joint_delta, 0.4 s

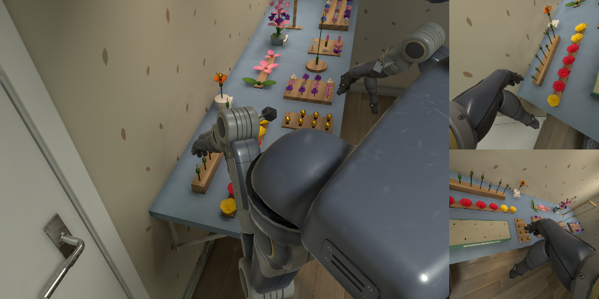R joints 84 40 -65 129 43 -98 13, 388 -303 294, 0 0 -100, 100 0 0, 96, tips 15 -12 123, 21 106 124, 4 106 125, -13 107 122, -28 104 102. L joints -11 18 -9 117 -9 -99 15, 453 111 245, 0 0 -100, -100 0 0, 96, tips 15 12 123, 21 -106 124, 4 -106 125, -13 -107 122, -28 -104 102. Torso joints 659. Base. Camera -91 405 872, 63 -36 -69, -55 -84 -6

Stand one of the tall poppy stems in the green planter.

R499500500498500501500500 L500501500498500500500500 B506386597
